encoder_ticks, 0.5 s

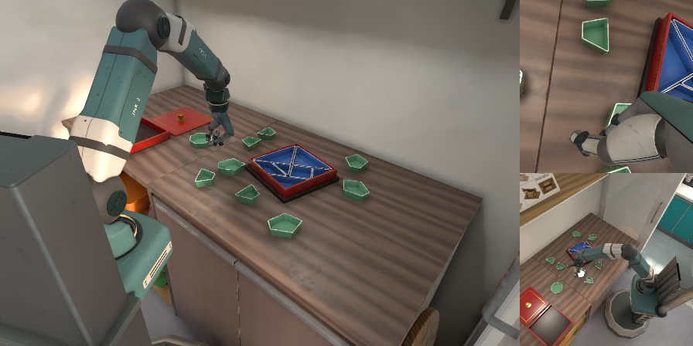R joints 5 35 93 52 61, 586 -12 92, -24 55 -80, 32 -73 -60, 0, tips 50 41 120, 21 47 121, 5 40 64. Torso joints 543. Base. Camera -333 -409 640, 81 20 -56, 25 -97 1
2109,2450,3107,2634,2741,0,50,41,120,21,47,121,5,40,64,543,0,0,2048

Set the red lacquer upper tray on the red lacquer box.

1926,2521,2981,2691,2741,0,50,40,120,21,53,125,5,40,64,543,0,0,2048
